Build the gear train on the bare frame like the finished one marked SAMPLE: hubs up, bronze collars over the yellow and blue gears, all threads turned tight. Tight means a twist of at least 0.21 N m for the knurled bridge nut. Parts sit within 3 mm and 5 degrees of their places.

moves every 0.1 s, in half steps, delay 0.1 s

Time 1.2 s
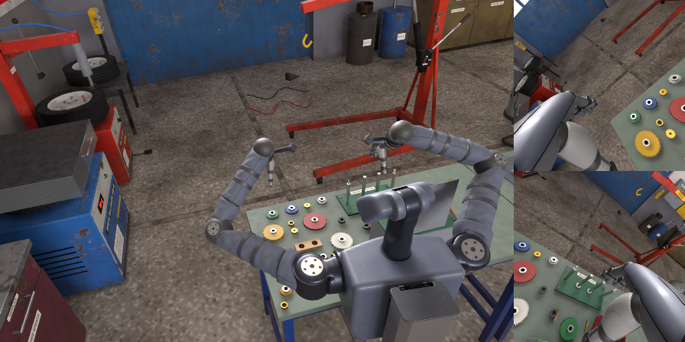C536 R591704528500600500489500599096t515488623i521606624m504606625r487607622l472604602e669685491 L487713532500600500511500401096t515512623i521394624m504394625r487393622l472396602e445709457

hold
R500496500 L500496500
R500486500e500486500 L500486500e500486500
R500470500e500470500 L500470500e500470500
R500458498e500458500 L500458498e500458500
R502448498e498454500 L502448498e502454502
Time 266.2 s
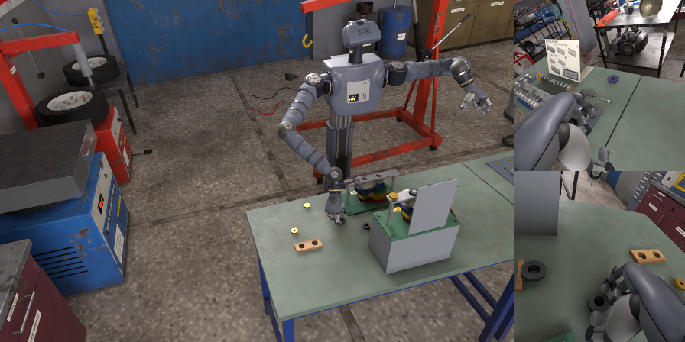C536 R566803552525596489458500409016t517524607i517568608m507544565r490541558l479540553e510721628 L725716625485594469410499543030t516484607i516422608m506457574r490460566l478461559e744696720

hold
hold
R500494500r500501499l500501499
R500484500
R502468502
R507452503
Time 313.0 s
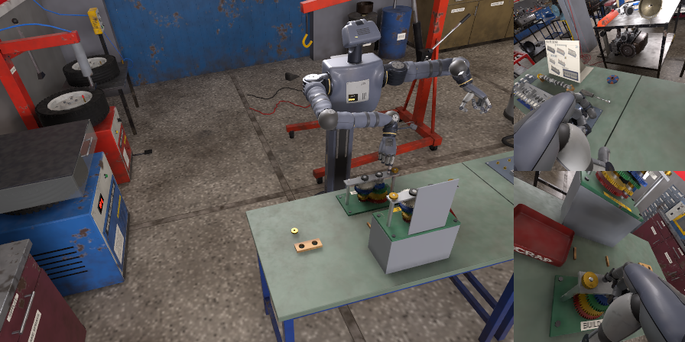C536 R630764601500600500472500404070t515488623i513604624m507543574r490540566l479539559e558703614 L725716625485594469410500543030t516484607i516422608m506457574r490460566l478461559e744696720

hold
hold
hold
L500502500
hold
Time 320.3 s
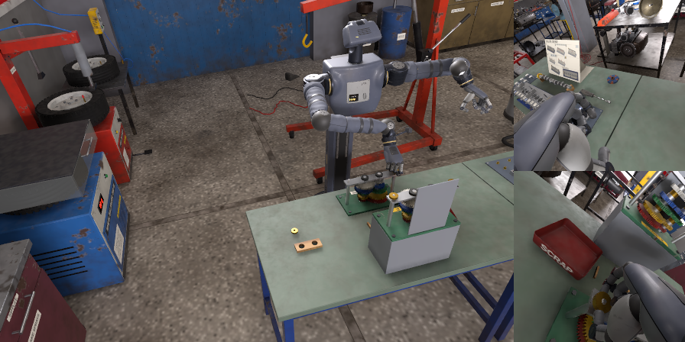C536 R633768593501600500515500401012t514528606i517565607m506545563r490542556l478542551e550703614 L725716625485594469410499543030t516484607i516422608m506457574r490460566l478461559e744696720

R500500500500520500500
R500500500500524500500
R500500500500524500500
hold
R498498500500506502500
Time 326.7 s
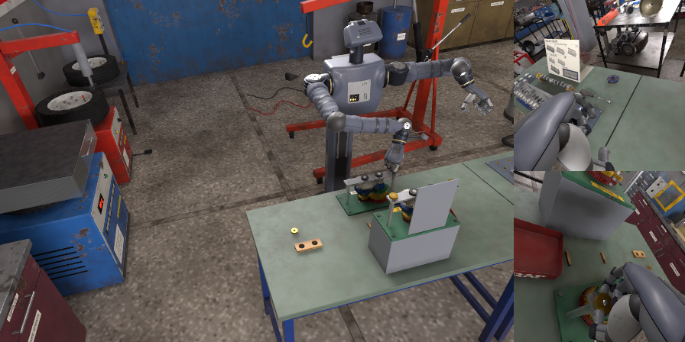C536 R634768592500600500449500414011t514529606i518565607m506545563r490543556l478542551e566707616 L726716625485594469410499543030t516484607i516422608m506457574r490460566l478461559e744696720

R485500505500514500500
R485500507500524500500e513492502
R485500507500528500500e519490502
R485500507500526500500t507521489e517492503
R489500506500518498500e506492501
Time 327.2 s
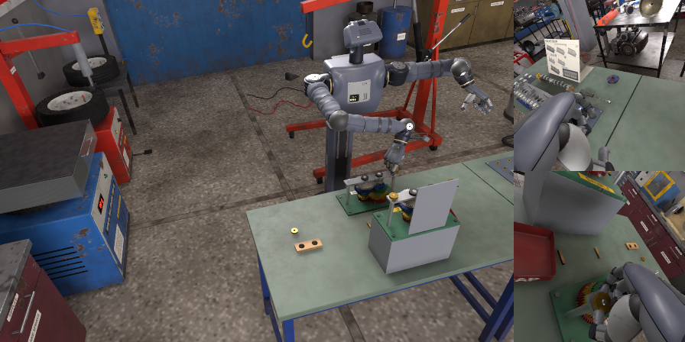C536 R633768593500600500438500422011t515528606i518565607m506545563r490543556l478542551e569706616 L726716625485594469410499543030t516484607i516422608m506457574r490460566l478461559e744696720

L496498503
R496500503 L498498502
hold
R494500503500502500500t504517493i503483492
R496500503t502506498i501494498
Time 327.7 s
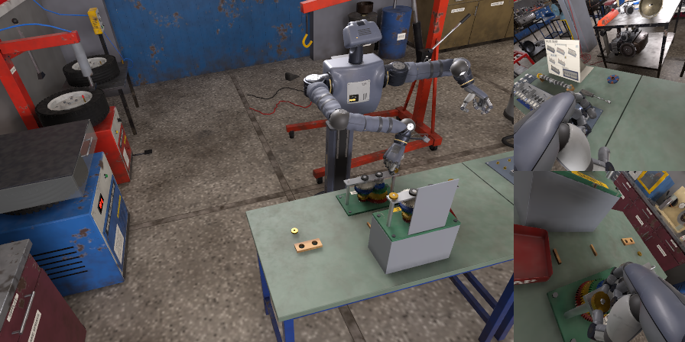C536 R633768593500600500435500424012t516528607i518565607m506545563r490543556l478542551e571705616 L726716625485594469410499543030t516484607i516422608m506457574r490460566l478461559e744697720

R498498502t500499500i500500501
Rt500498500i500502500
R500498500t500497499i500502499
Rt500496500i500503499
Rt500492499i499508499m500499505r500498504l500498504
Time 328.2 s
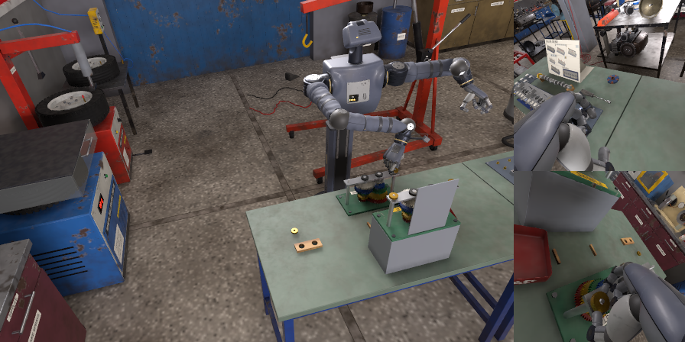C536 R633768593500600500434500425016t516525607i517568607m506545563r490543556l478542551e571705616 L725716625485594469410499543030t516484607i516422608m506457574r490460566l478461559e744697720

Rt500494500i499507500m500500506l500499503
Rt501497499m500501507r500498507l501498506
R500498500t501500500i500500501m500500506l501500503 L500500500
R498486500m500499505l500500503e498480498
R491474496t500501500i500499500r500500502l500500502e495462497
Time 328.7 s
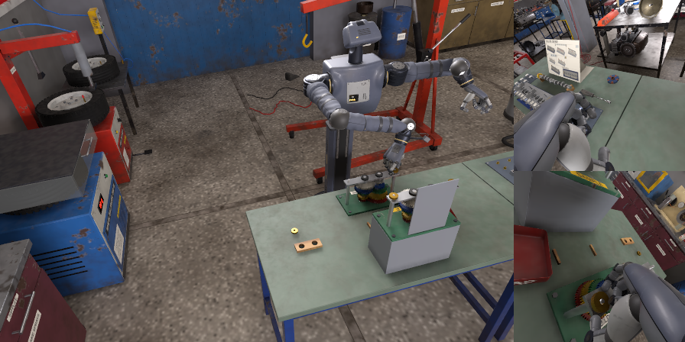C536 R633767593500600500434500425025t516519606i517575608m506544571r490541563l479540557e571705616 L725716625485594469410499543030t516484607i516422608m506457574r490460566l478461559e744697720

R468464480m500500502r500500502
R442462462500498500500 L498500500
R421472448500496500500r500500502l500500501
R409486440500494500500r500499501
R403500439500492500500 L498498498
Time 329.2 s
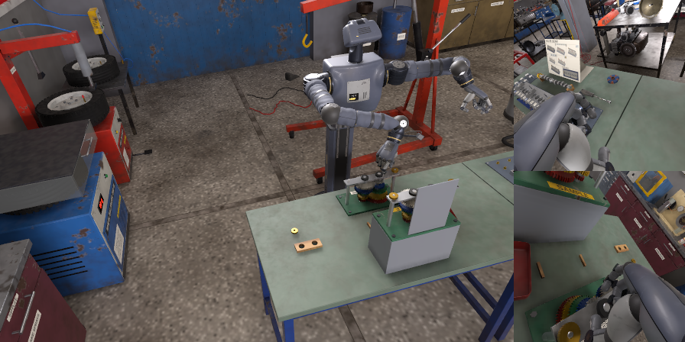C536 R620759584500600500436500424024t516520606i517574607m506544574r490541565l478540559e560696614 L725716625485594469410499543030t516484607i516422608m506457574r490460566l478461559e744695721

R403508443500490500500
R402512448500490500500l501499501
R402516448500488500500
R403520450500488500500e414514517
R401522452500488500500e418522520
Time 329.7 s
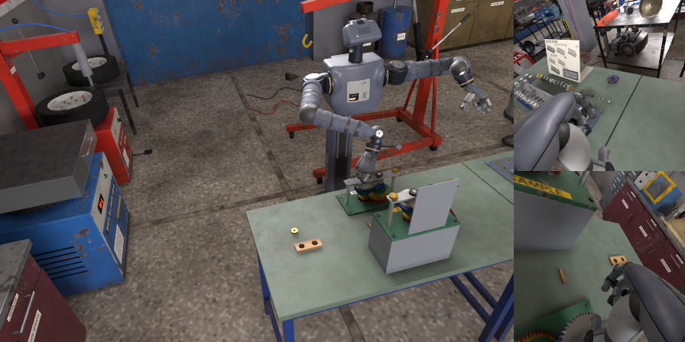C536 R593762569500600500444500417024t516520606i517574607m506544574r490540566l479539560e536694615 L725716625485594469410499543030t516484607i516422608m506457574r490460566l478461559e744695720

R399524454500488500500
R400526456500488500500
R401528460500488500500
R401530462498488500500
R399532463498488500500
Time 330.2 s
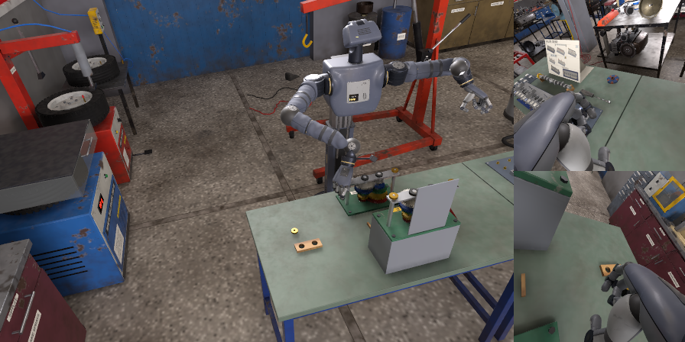C536 R567769557500600501453501412024t516520606i517574607m506544574r490540566l479539560e515698621 L725716625485594469410499543030t516484607i516422608m506457574r490460566l478461559e744696720

R399534465500488500500
R398536467500488500500
R398538469498488500500
R399540473498490498500
R401542474500490498500
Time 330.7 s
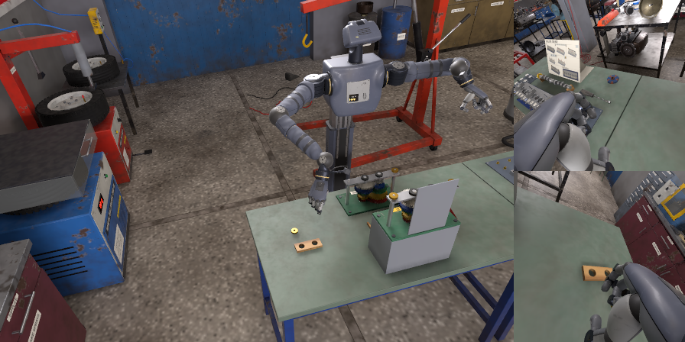C536 R539779547500600500464500407024t516520606i517574607m506544574r490540566l479539560e502702629 L725716625485594469410499543030t516484607i516422608m506457574r490460566l478461559e744696720

R402548476500492500500
R404550478498492500500
R415554480498494500500
R428554486498496500500
R455546490
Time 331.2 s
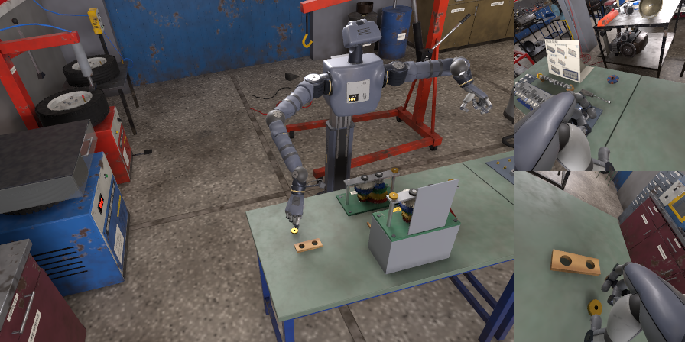C536 R514793541500600500471500404024t516520606i517574607m506544574r490540566l479539560e498708633 L725716625485594469410499543030t516484607i516422608m506457574r490460566l478461559e744696720

R479532496e511512494
R496516499
R500504500500500500500
hold
hold
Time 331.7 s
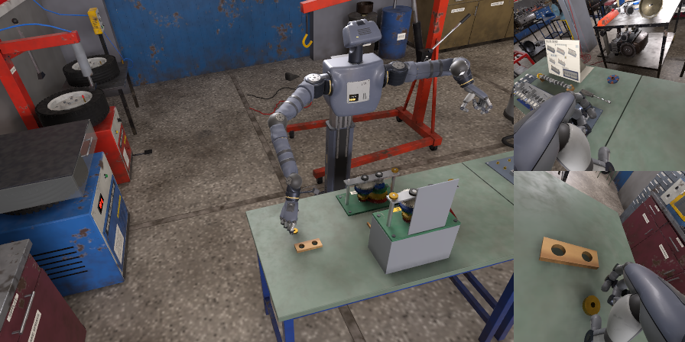C536 R510799540500600500471500404024t516520606i517574607m506544574r490540566l479539560e500711632 L725716625485594469410499543030t516484607i516422608m506457574r490460566l478461559e744696720

R500506500
R500514500
R502522500
R500524498
R500520500
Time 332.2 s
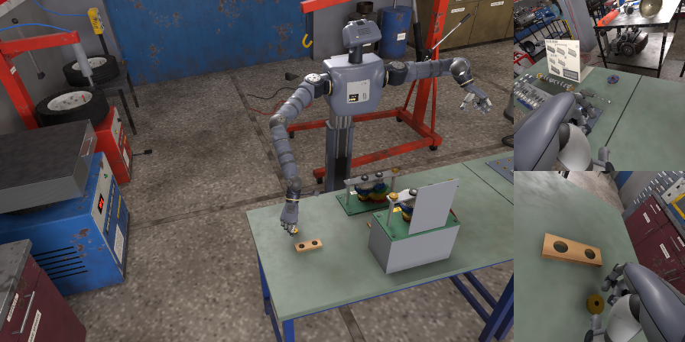C536 R510802540500600500471500404024t516520606i517574607m506544574r490540566l479539560e501713632 L725716625485594469410499543030t516484607i516422608m506457574r490460566l478461559e744696720

R500514500
hold
hold
hold
Rt501507500i501492500
Rt501511500i501488500
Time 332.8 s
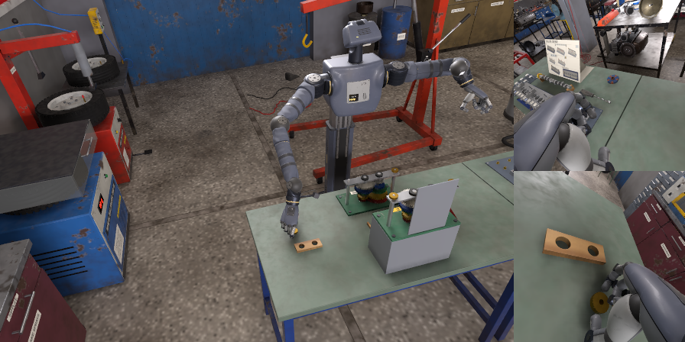C536 R510805540500600500471500404024t516520606i517574607m506544574r490540566l479539560e502715631 L725716625485594469410499543030t516484607i516422608m506457574r490460566l478461559e744696720

hold
Rt500504500i500500499
Rt500498499i501498498m500500499l500500499
R500502500t500501498i501495497m500500497r500500497l500500498
Rt500504497i501492497l501500497
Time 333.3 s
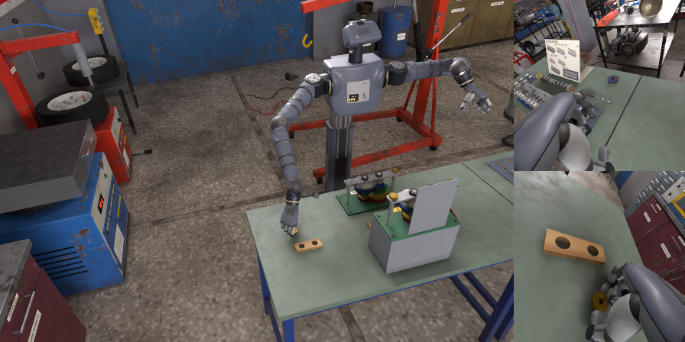C536 R510805540500600500471500404016t517525607i517567607m506544574r490540566l479539559e502715631 L725716625485594469410499543030t516484607i516422608m506457574r490460566l478461559e744696720

Rm500500497r500500497
Rt501507498i501492498m500500497r500500497l501501497
Rm500500497r500500497
Rt501504499i501494499m500500497l500500498
Rt500502499i501496499m500500497r500500497l500500498
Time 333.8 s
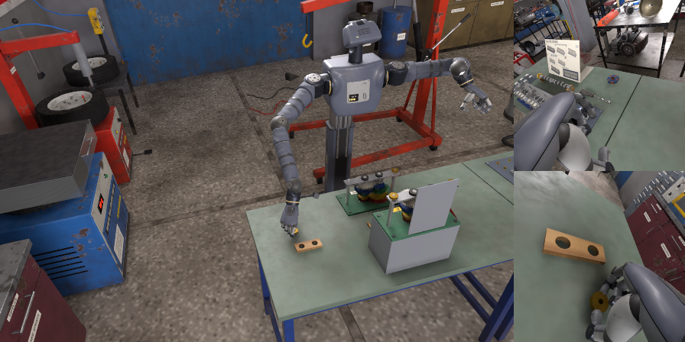C536 R510805540500600500471500404013t517526606i517566608m507544569r491540561l479540555e502715631 L725716625485594469410499543030t516484607i516422608m506457574r490460566l478461559e744696720

Rm500500497l500500498
Rr499501498
Rl500501499
hold
Rr500502500
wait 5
R502492502
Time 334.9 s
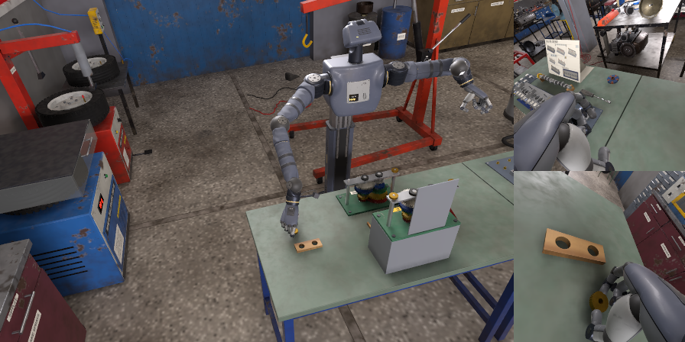C536 R510805540500600500471500404014t518526606i518566608m507544565r490542558l479541553e502715631 L725716625485594469410499543030t516484607i516422608m506457574r490460566l478461559e744696720

R507484505
R518468511
R532454518
R550442529i500494498
R566434538i501494497m500501499r500501499l500501499
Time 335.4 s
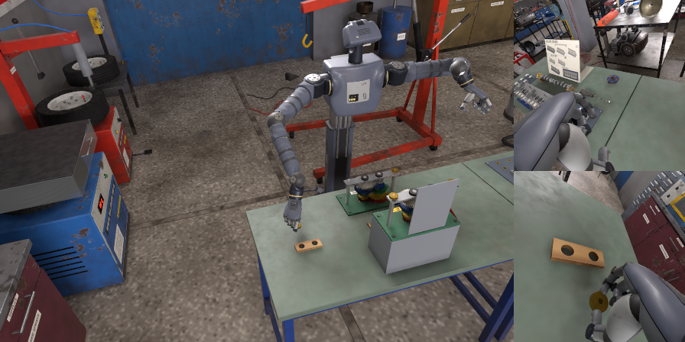C536 R515797543500600500471500404014t518526606i518566608m507544565r490542558l479541553e499711633 L725716625485594469410499543030t516484607i516422608m506457574r490460566l478461559e744696720

R574430543t500504498i501493497m500501498r500501498
R576434544i502492496
R578436544t500505498
R582438545t500506497i502491496m500500499l500500499
R583440547i501491497
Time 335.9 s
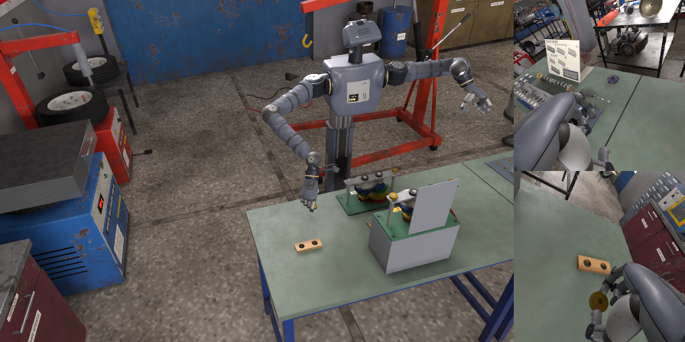C536 R535779555500600499471499404014t518526606i518566607m507545563r490543557l478541552e493702637 L725716625485594469410499543030t516484607i516422608m506457574r490460566l478461559e744696720

R583442547e510472488
R583444547t500506498
R584446547
R587448548
R587452548
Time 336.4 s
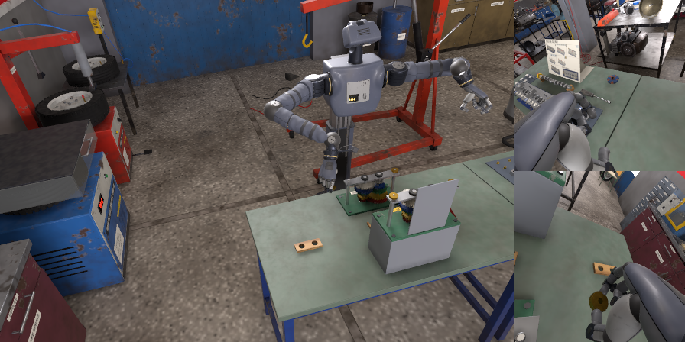C536 R557764568500600499471499404014t518527606i517566608m507545563r490543556l478541551e496696634 L725716625485594469410499543030t516484607i516422608m506457574r490460566l478461559e744696720

R583460547
R575470542
R553486530
R530504517500498500500
R512508508
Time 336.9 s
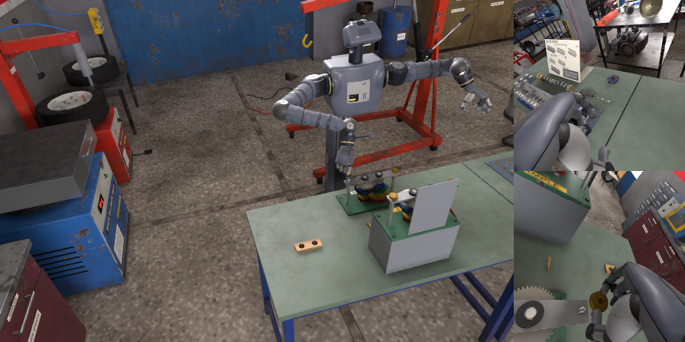C536 R576756578500600500471500404014t518527607i517566608m507545563r490543556l478541551e506693627 L726716625485594469410499543030t516484607i516422608m506457574r490460566l478461559e744696720

hold
hold
hold
R498510500
R498520500
